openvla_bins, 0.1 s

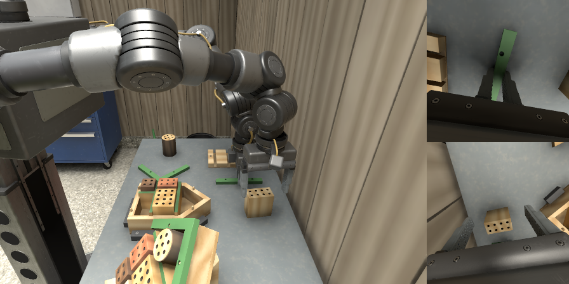R 126 117 643, -1 88 48, -99 7 -14, 95. L 91 126 873, -2 88 48, 4 48 -88, 17. Base. Camera 1392, 1 -88 -48

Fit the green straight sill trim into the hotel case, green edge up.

128 128 128 128 128 128 219 128 120 125 128 128 128 0 128 128 128
